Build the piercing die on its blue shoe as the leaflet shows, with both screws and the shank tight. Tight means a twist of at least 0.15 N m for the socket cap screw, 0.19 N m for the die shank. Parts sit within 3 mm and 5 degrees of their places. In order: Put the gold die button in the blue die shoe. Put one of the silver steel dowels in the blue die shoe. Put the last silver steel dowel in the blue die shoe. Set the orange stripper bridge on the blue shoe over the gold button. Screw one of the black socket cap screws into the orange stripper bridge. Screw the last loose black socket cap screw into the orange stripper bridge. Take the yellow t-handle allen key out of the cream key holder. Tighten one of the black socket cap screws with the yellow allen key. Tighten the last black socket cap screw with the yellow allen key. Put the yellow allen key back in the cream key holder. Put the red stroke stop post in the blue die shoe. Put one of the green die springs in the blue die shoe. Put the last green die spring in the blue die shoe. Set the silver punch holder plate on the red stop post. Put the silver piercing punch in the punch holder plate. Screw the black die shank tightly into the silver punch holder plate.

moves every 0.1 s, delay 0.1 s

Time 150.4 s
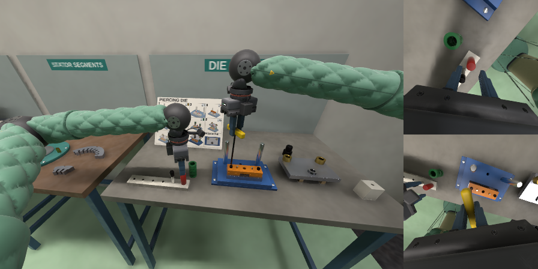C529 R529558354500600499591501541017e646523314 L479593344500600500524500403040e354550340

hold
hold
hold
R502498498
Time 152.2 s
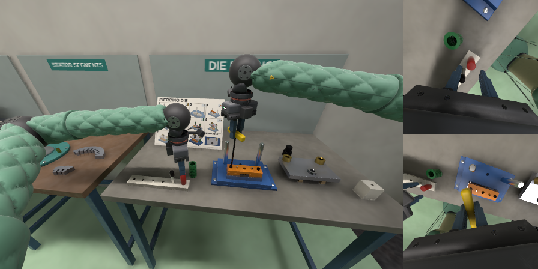C529 R529561354500600500592500539017e647525314 L478593344500600500524500403040e354550340

R501502499500540500500
R500502499500550500500e500488496
R500502499500553500500
R500502499500552500500e499487496
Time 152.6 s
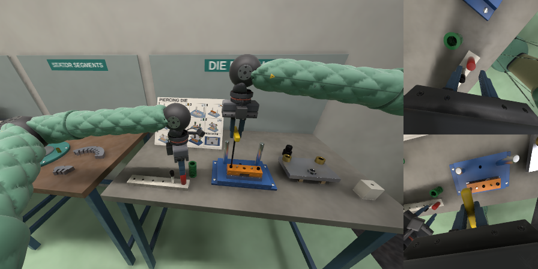C529 R529561354500600500597500475017e647519312 L478593344500600500524500403040e354550340

R501502499500553500500
R501502499501552500500e498487496
R501502499501552500500
R501502499500552499500e497486496
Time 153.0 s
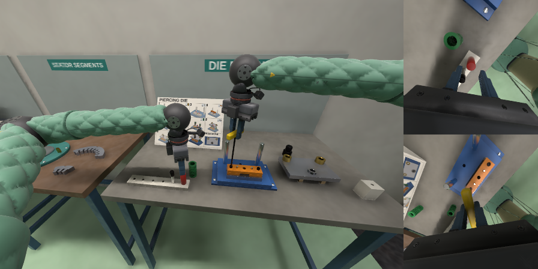C529 R529561354500600500553500415017e647512309 L478593344500600500524500403040e354550340

R501502499500553499500
R501502499500553499500e496484496
R501502499500553499500
R501502498500553499500e495484496
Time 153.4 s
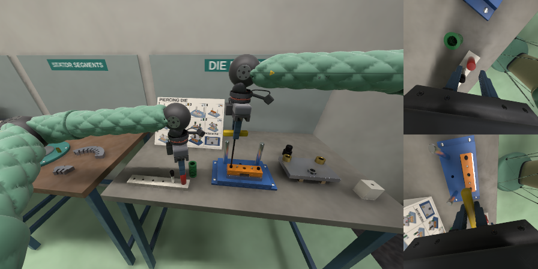C529 R529561354500600500479500402017e646504306 L478593344500600500524500403040e354550340

R502502498500553499500
R502502498500553499500e494483495
R502502499500549500500
R501502499500532500500
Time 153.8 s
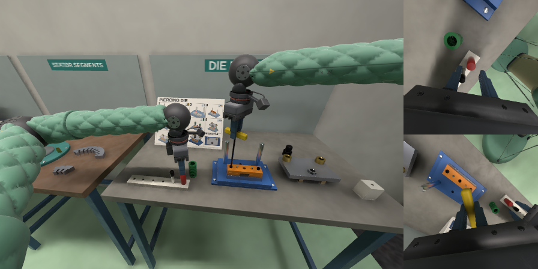C529 R529561354500600500418500443017e644496303 L478593344500600500524500403040e354550340

hold
hold
hold
R501502498501518500500e496495500
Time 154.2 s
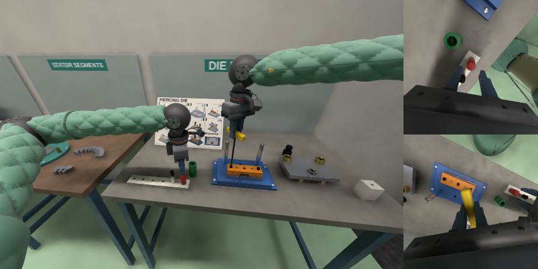C529 R529561354500600499413500451017e643495302 L478593344500600499524499403040e354550340

R501502498501535500500
R501502499500542500500e493486496
R501502499500541500500
R501502499500526500500
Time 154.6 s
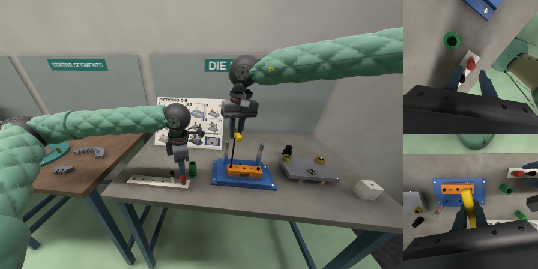C529 R529561354500600500400500503017e641489299 L478593344500600500524500403040e354550340

R501502499500510500500
R502502499500502500500
hold
R501502498500503500500
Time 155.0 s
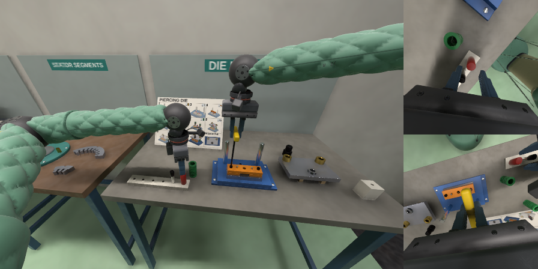C529 R529561354500600499401500512017e641488299 L479593345500600499524500403040e354550340

R501502498500518499500
R501502498500533499500e491487498
R501502498500541500500
R501502498500540500500
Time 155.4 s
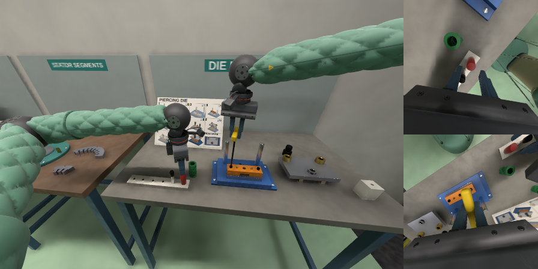C529 R529561354500600499410500543017e640485297 L478593344500600500524500403040e354550340

R501502499500525500500
R501502499500510500500
hold
hold
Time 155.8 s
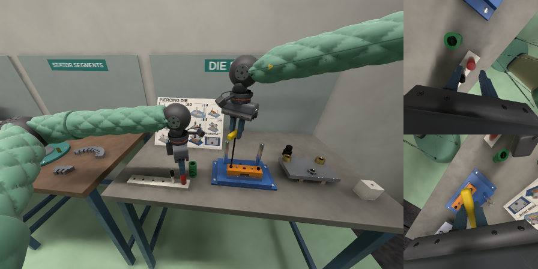C529 R529561354500600499427500568017e638480295 L479593345500600500524500403040e354550340

R501502499500517500500e493494500
R501502498500535500500
R501502498501543499500
R501502498500540499500
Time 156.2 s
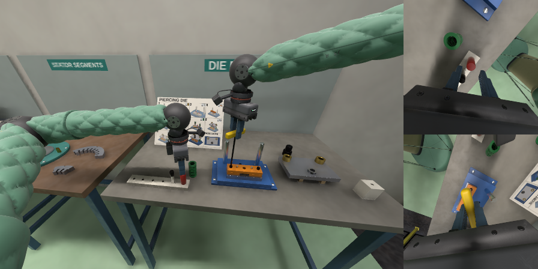C529 R529561354500600499452500588017e636476293 L478592344500600500524500403040e354550340

R501502499500526500500
hold
hold
hold
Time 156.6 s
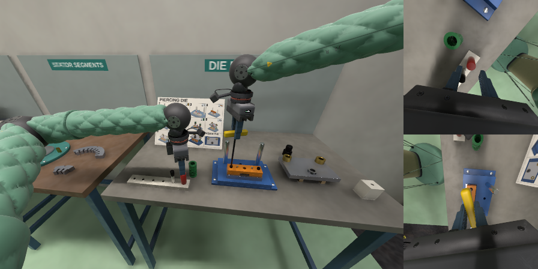C529 R529561354500600499481501598017e633471291 L479592345500600499524500403040e354550341

R501500499
R501497498
R501495498
R501494498500497500500
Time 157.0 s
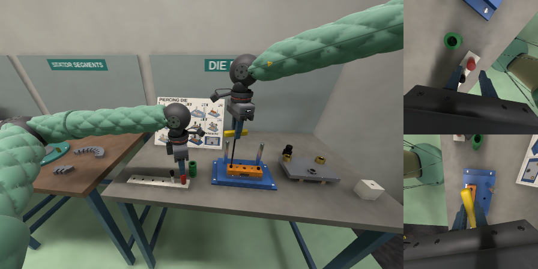C529 R529560354500600500481500598017e633471290 L479592344500600499524499403040e354550340

R501496499500479500500e503511510
R501498499500459500500e509521515
R501499499500449500500
R501499499500447500500
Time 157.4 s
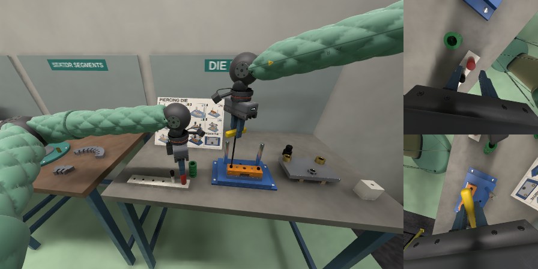C529 R529559354500600499444501583017e636475292 L479592344500600500524500403040e354550340

R501499499500447500500e509527517
R500499499500447500500
R500498499500447501500e507526515
R500499499500447501500
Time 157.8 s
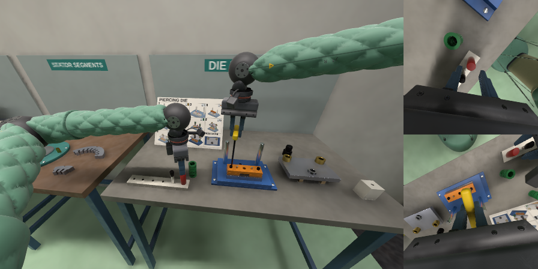C529 R529559354501600500402501518017e640485297 L478593344500600500524500403040e354550340

R501499498500447500500
R501499498500447500500e505525514
R500499499500448500500
R500498498500447500500e503522512
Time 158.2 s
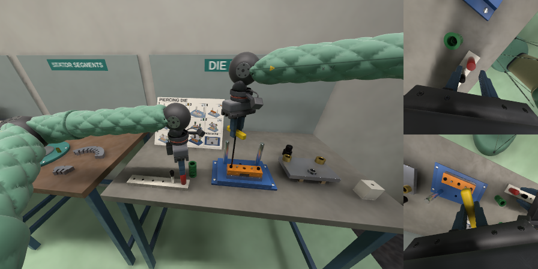C529 R529559354501600500417500444017e643495302 L478593344500600500524500403040e354550340

R501499498500447500500
R501499499500447500500e503523511
R501499499500447500500
R500499499500450500500e502520510
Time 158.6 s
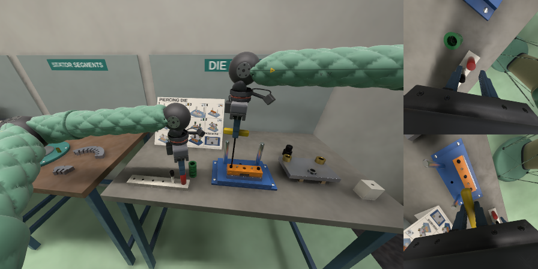C529 R529559354501600501490501400017e646505306 L478592344500600500524500403040e354550340

R500502498500468500500
R501503498500489500500
R501504498
R501503499
